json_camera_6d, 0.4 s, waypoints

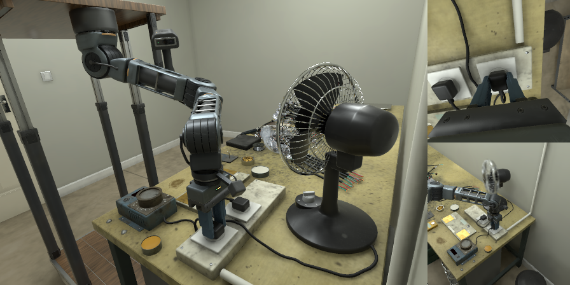R 1 197 553, 10 95 30, -62 30 -73, 35. Camera 1165, -10 -94 -32
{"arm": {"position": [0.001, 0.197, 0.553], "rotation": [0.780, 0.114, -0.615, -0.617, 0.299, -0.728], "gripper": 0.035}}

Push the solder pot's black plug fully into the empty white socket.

{"arm": {"position": [0.000, 0.194, 0.553], "rotation": [0.781, 0.125, -0.611, -0.617, 0.302, -0.727], "gripper": 0.000}}
